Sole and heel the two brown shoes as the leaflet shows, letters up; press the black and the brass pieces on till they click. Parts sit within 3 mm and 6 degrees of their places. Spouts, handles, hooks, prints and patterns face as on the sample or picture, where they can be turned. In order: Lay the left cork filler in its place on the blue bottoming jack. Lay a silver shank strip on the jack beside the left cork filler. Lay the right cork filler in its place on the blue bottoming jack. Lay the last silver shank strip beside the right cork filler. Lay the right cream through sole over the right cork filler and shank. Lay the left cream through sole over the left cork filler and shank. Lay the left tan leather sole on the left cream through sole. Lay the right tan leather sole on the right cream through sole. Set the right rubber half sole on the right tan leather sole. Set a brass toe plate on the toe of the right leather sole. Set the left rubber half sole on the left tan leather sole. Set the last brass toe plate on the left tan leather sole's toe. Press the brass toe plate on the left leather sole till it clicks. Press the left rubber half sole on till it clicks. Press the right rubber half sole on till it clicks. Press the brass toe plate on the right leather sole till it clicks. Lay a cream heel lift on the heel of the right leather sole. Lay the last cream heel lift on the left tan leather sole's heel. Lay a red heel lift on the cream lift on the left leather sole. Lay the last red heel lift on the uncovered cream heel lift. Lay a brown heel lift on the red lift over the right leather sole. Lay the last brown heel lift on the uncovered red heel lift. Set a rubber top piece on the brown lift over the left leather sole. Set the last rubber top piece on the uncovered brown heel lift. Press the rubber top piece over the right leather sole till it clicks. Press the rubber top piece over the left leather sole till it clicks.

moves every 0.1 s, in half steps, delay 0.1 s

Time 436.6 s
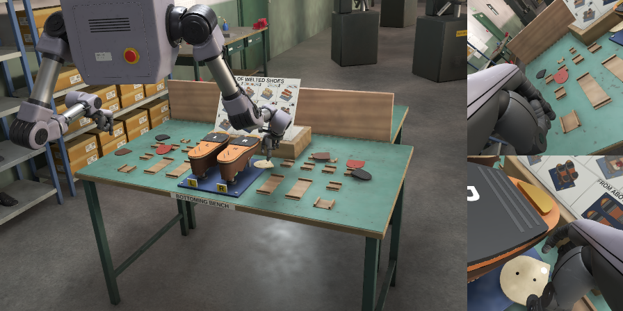C524 R520697699481598497489501599044t515506621i524587622m505544574r489540566l473538560e498618612 L357653684503599515463515408000t521456580i520453625m505456575r489460566l473462560e329610576

R496510500
R490520500
R490528500
R492532500
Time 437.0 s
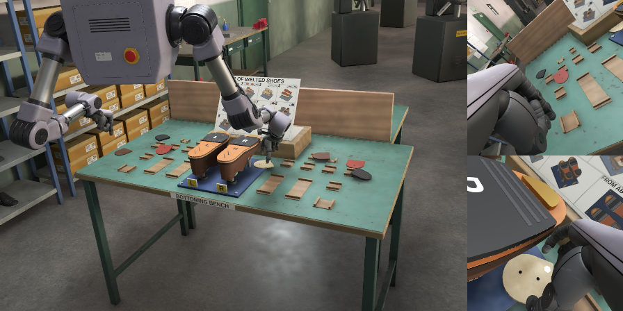C524 R519700699481598497489501599044t515506621i524587622m505544574r489540566l473538560e496618613 L356653684503599515463515408000t521456580i520453625m505456575r489460566l473462560e329610576

R496530500
R496524498
R498512500
R498506498
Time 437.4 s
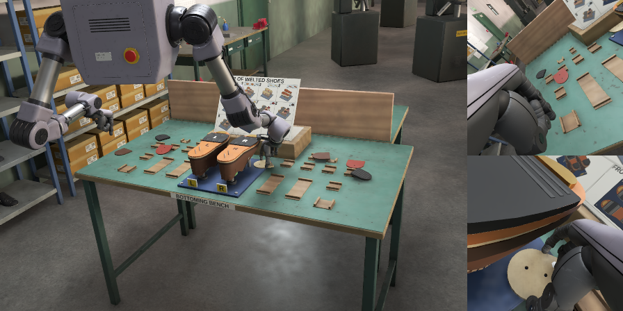C524 R518705699481598497489501599045t515505621i524587622m505544574r489540566l473538560e496618616 L357653684503599515463515408000t521456580i520453625m505456575r489460566l473462560e329610576

Rt500504495i500496495
Rt500506493i500495493
Rt500506493i500495493
Rt500505496i500498501
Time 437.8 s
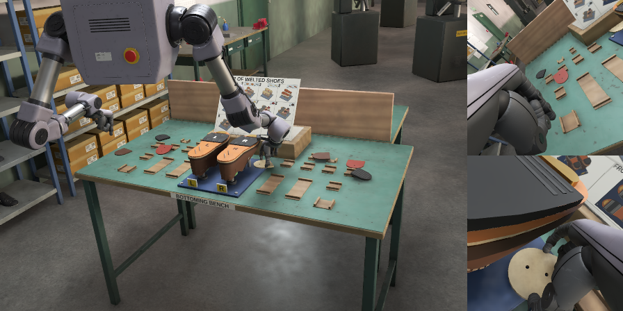C524 R518705699481598497489501599042t515508616i524587617m505544574r489540566l473538560e496618616 L357653684503599515463515408000t521456580i520453625m505456575r489460566l473462560e329610576

Rt500504502i499491502m500500499r500500499l500500499
Rt501507502i499486501m500500497r500500497l500500497
Rt501510502i499483498
Rt501513500i499486498m500500497r500500497
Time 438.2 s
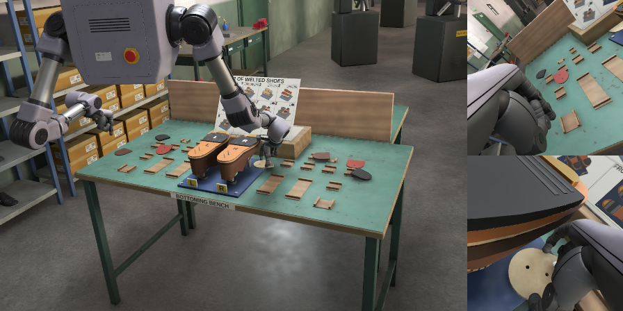C524 R518705699481598497489501599042t515507617i524585619m505544572r489540564l473538557e496618616 L357653684503599515463515408000t521456580i520453625m505456575r489460566l473462560e329610576

Rt501513499i499487498m500500497r500500497l500500498
Rm500500497l500500498
R500500498m500500497r500500497l500500498
R500496498m500500497r500500497l500500498
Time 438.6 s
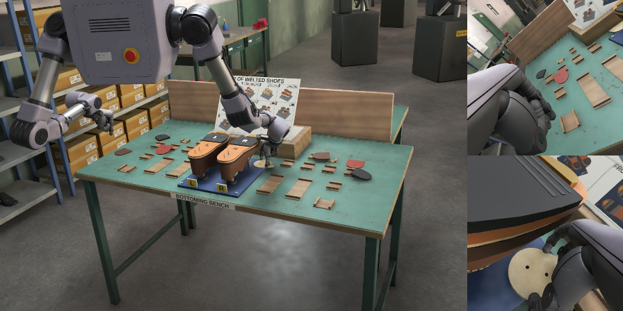C524 R518705699481598497489501599041t515508618i524586619m505544569r489540561l473538556e496618616 L357653684503599515463515408000t521456580i520453625m505456575r489460566l473462560e329610576

R504492496
R512492495m500500497r500501497l500501498
R522494491
R529496487m500500497l500501498
